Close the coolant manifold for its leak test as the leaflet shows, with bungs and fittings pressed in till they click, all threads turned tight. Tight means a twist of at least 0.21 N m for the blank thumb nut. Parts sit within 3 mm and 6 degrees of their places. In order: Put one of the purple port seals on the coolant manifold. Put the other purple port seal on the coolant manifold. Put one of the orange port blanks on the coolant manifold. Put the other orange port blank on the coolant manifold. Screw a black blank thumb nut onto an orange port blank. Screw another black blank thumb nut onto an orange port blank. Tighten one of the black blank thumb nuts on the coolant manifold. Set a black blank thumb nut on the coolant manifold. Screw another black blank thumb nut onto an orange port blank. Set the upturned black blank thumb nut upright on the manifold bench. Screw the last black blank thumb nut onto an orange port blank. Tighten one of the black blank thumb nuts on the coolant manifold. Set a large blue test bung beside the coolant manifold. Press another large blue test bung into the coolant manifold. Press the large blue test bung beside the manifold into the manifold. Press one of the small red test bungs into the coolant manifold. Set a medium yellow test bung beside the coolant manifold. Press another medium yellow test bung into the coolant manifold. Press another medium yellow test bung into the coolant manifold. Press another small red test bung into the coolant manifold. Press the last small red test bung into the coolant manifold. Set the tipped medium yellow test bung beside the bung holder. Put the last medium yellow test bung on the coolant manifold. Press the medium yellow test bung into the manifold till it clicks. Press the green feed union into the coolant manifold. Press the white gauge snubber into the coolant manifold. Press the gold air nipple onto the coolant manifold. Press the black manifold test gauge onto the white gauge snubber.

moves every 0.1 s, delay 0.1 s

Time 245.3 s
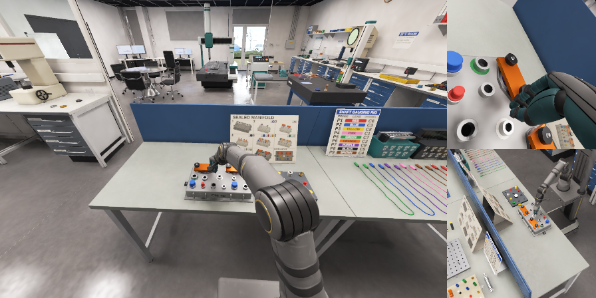C536 R492628382500600500454500589000t513535604i520545606m506545605e530560288

R569494498500504500500t500485500i499513499
R582496500500504500500
R588500504500504500500
R591505508499505500500
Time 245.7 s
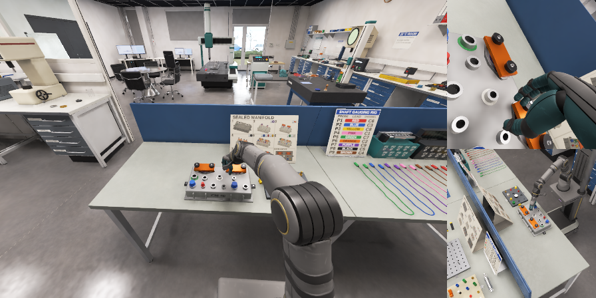C536 R511627381500600501457499590033t513516605i520562605m506563605e537557285

R591510513499505500500
R589515517499505500500
R588520521500505500500
R586524525500505500500
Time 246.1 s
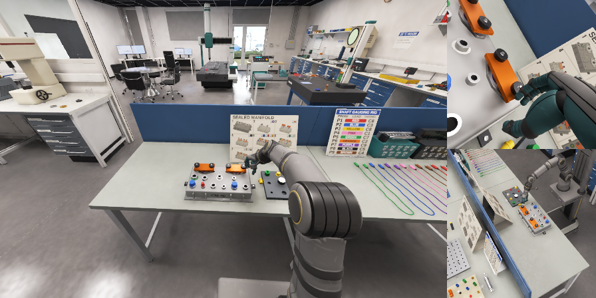C536 R539629385500600500462500593036t513515605i520563605m506564605e545558288

R582527528500505500500
R576529529500505500500
R565528527501504500500
R551524522501503500500
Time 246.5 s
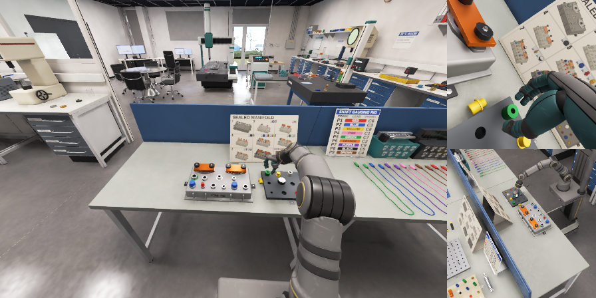C536 R566637393500600499467501594036t513515605i520563605m506564605e555567298

R535517516
R519509509
R508504504
hold
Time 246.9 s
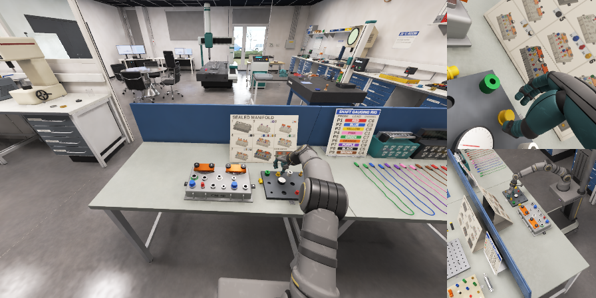C536 R579644399500600500469500595036t513515605i520563605m506564605e562577305

hold
R500500500500501500500
R500499500
hold
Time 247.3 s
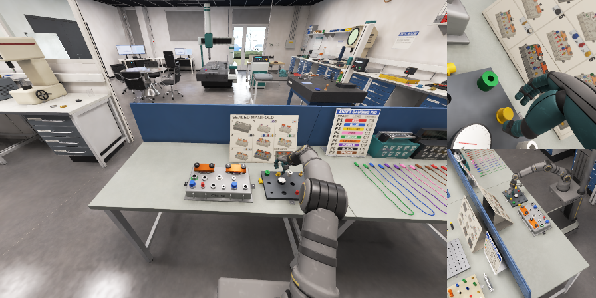C536 R580644399500600500470500595036t513515605i520563605m506564605e562577305

hold
R500506500t500503500i500498500m500498500
R500513500t500506500i500496500m500495500
R500517500i500496500
R500517500t500505500i500496500m500495500
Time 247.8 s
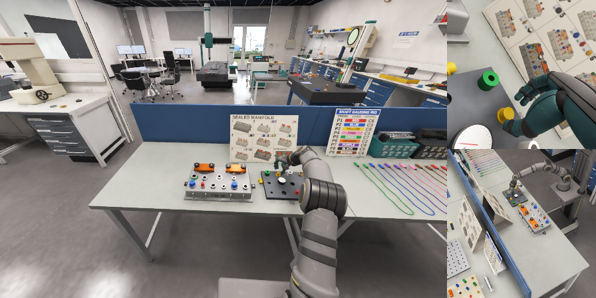C536 R580645400500600500470500595031t513517605i520561605m506562605e562578306

R500512500t500505500i500496500m500495500
R500507500i500496500m500495500
Rt500504500i500496500m500495500
Rt500504500i500496500m500495500
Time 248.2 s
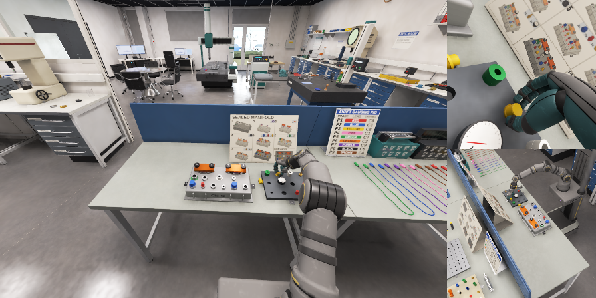C536 R580650400500600500470500595018t513524605i520556605m506555605e563579306

Rt500502500i500496500m500495500
Rt500499500i500496500m499500500
Rt500505499i500499500m499498499
Rt501512497i500498499m499496498
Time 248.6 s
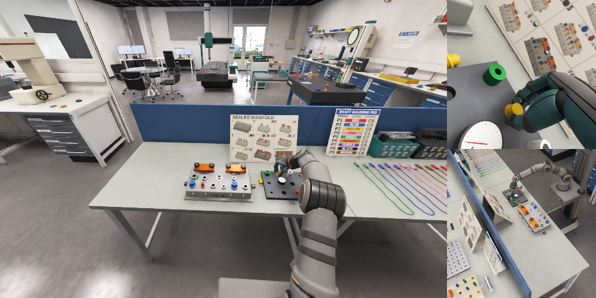C536 R580650400500600500470500595016t513524605i520552606m505552606e563579306

Rt501513496i499497499m500495498
R500500500500499500500
R500498500i499495498m500494498
R500495500t500510497
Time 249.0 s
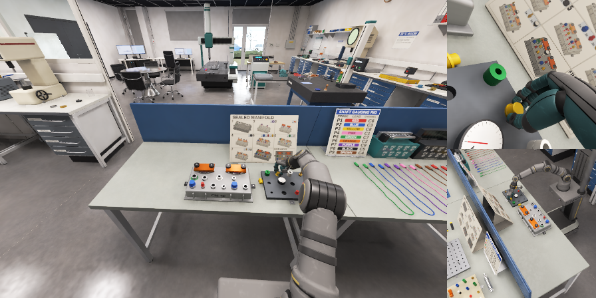C536 R580650400500600500470500595013t513527604i520553605m505552605e563579306

R500491500
R500488500
R500484500
R499479500
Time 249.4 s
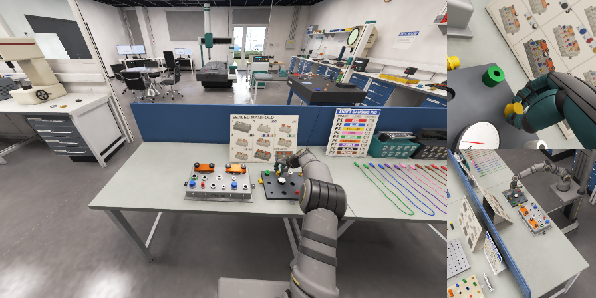C536 R580648399500600500469500595013t513527604i520553605m505552605e563578306

R489473498
R473466495500501500500
R454463492e470470483
R437463489
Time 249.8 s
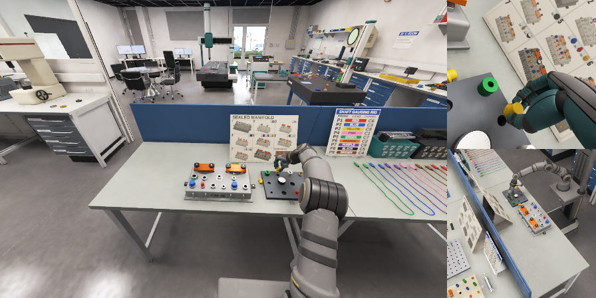C536 R577640399500600500470500595013t513527604i520553605m505552605e560575304

R427466487t500512497i499494499m500493498
R423468486t500511497i499495499
R421471485t500513496i499494498m500493497
R419475485t500514495i499493498m500492496
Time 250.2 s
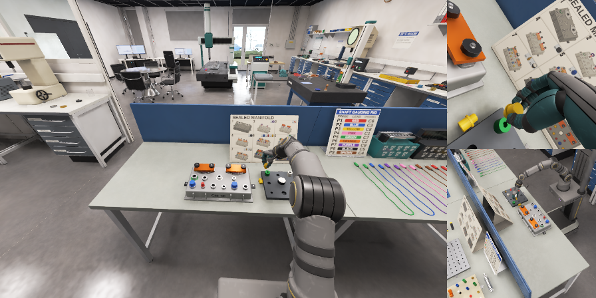C536 R552628395500600500470500595013t513526604i520553605m505552606e547563295

R418481485t501515495
R417487485
R417493485
R417499485
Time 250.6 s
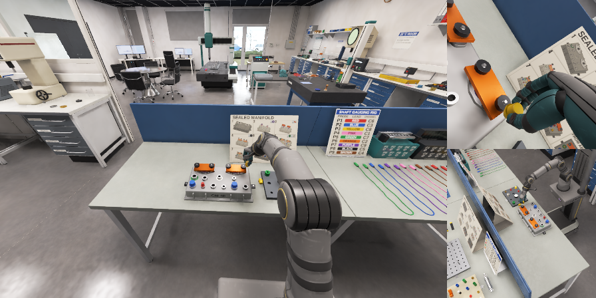C536 R529623391500600500470500595013t513527604i520552605m506552605e539559290

R416505485
R416509485
R419512486t500513496i499495498m499493497
R423514486t501514496i499494498
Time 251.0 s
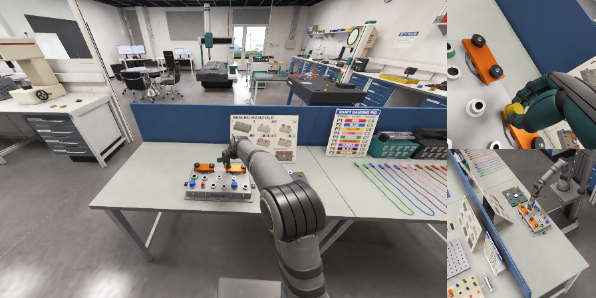C536 R503623386500600500470500595013t513527604i520552605m506552605e530559287

R437515489t501515496m499492497
R456518492t500513496m500493497
R477517496t500511496i499495498m500494497
R491512498t500510497
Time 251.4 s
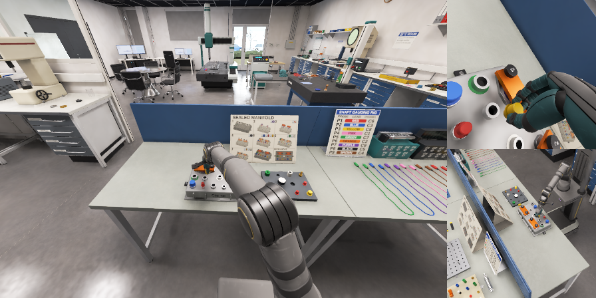C536 R481628382500600500470500595012t513527605i520552605m505552605e521563288

Ri499496499
hold
hold
hold
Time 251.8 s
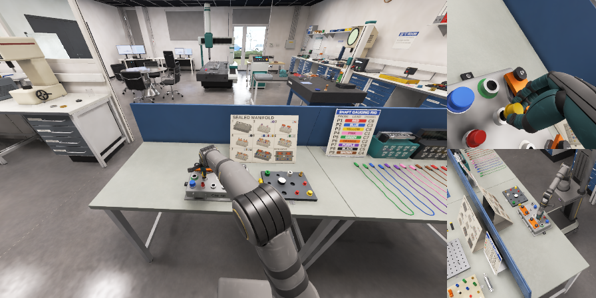C536 R478631382500600500470500595013t513526605i519552605m505552605e520564288

hold
hold
hold
R502499500
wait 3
R501502500
R500504499
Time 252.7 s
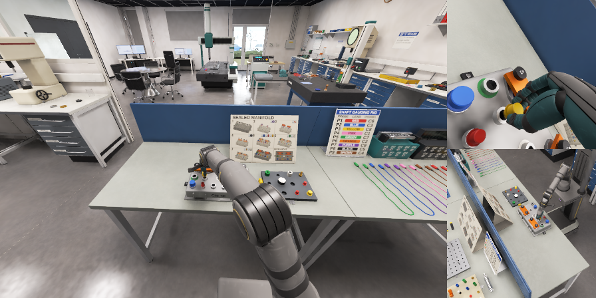C536 R478631381500600500470500595013t513526605i519552605m505552605e520564288

R501506500
R501505501
R501505502
R501505502
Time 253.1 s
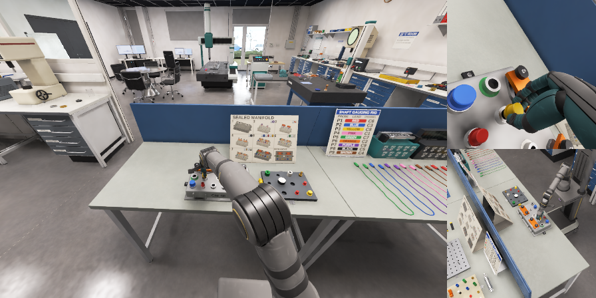C536 R478633381500600500470500595013t513526605i519552605m505552605e519564288

R501506501
R501507500
R501509499t500512496i500495498m500495498
R501511499t501513496i499494498m500494498
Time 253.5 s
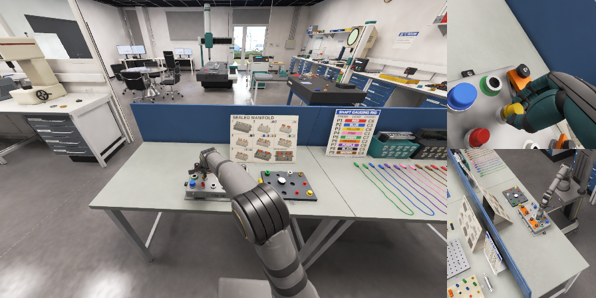C536 R478634382500600500470500595013t513526605i519552605m505551605e519564289

R500513499t501515495
R500514498i499494498m500493497
hold
hold
